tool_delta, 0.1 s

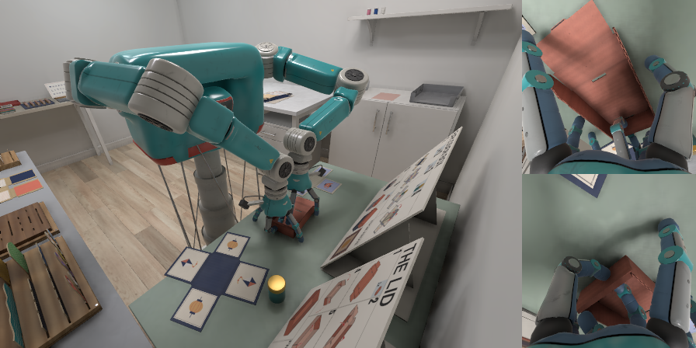R 18 501 514, -1 100 0, 57 0 82, 2, tips 0 -7 110, 78 0 121, 0 8 110, -79 0 120. L 82 481 579, -5 99 -13, 94 0 -35, 112, tips 0 63 123, 96 0 109, 0 -62 123, -91 0 113. Base. Camera 508, -3 52 85, 100 5 0

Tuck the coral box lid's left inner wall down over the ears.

R500500502500500500498t500510492i497500501m500484487r503500501 L498500500500502501501t500499500i501500500m500500500r497500497 B500500500
